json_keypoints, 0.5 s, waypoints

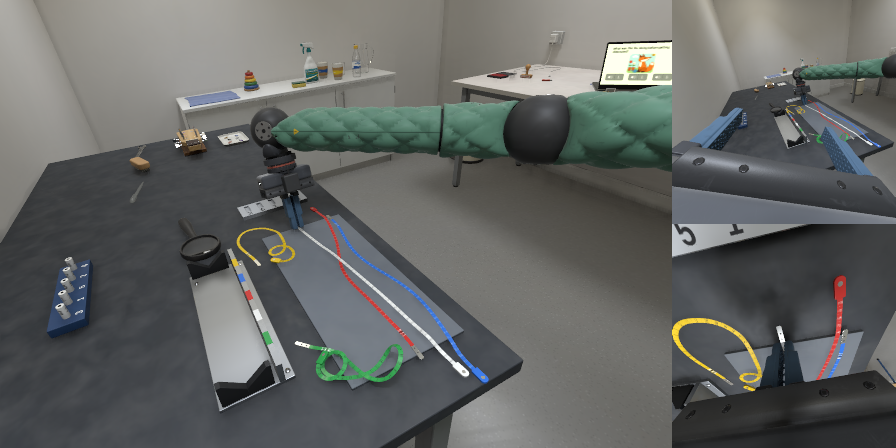R 994 -264 18, -26 13 -96, -44 -90 0, 4. L 627 267 269, 71 -70 -7, -67 -64 -37, 110. Base. Camera 516 231 426, 51 -68 -52, -83 -56 -8
{"right": {"points": [1025.7, -279.5, 132.9, 999.7, -253.2, 18.1, 989.1, -274.7, 18.1]}, "left": {"points": [541.9, 350.7, 277.7, 583.6, 224.8, 245.3, 670.8, 308.6, 293.0]}, "base": [0.0, 0.0, 0.000]}

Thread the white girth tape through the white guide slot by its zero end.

{"right": {"points": [1032.8, -283.0, 129.3, 1007.6, -255.4, 14.4, 995.7, -279.7, 14.4]}, "left": {"points": [542.3, 350.3, 277.7, 584.0, 224.4, 245.2, 671.2, 308.1, 293.1]}, "base": [0.5, 0.0, 0.000]}
